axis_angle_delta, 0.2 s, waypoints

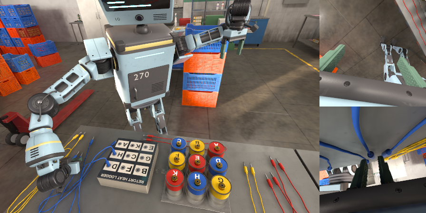R 249 -511 28, -78 30 -55, -36 -93 0, 22. L 328 376 439, 1 0 -100, 0 -100 0, 110. Base. Camera 904 -326 710, -74 35 -58, 45 89 -4

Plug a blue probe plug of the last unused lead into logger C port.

right position: -1.0 0.5 -1.5; rotation: -0.26 0.21 -0.94 0.5
left position: 0.0 0.0 0.0; rotation: 0.68 0.71 0.18 0.3
base: -0.1 0.0 0.0
